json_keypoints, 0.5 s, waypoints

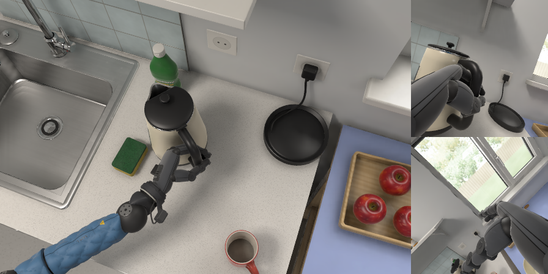R 438 -36 565, -11 98 -16, 99 10 -1, 96, tips 17 -13 122, 29 106 124, 6 107 125, -18 107 121. L 443 532 154, 91 -11 -39, -28 -87 -41, 0, tips 18 -41 120, 24 -57 122, 6 -53 121, -13 -57 121. Camera 348 194 1114, 12 38 -92, 91 -41 -5
{"right": {"points": [450.8, -153.4, 583.9, 380.4, -41.7, 565.3, 495.8, -29.5, 564.0], "thumb": [16.8, -12.7, 121.9], "index": [29.1, 105.9, 123.5], "middle": [5.6, 107.0, 124.6], "ring": [-18.0, 106.8, 121.1]}, "left": {"points": [333.5, 545.2, 201.2, 440.2, 523.3, 149.8, 445.8, 540.6, 158.1], "thumb": [17.9, -41.4, 119.8], "index": [24.4, -56.8, 122.3], "middle": [5.6, -52.8, 120.8], "ring": [-13.5, -57.2, 120.9]}}

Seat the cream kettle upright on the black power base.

{"right": {"points": [450.3, -154.2, 583.9, 380.0, -42.4, 565.5, 495.4, -30.3, 564.3]}, "left": {"points": [308.8, 553.7, 193.8, 416.0, 539.0, 141.0, 420.9, 556.3, 149.9], "thumb": [15.8, -65.2, 107.5], "index": [23.4, -45.6, 118.2], "middle": [5.6, -53.5, 120.4], "ring": [-13.7, -57.4, 120.9]}}
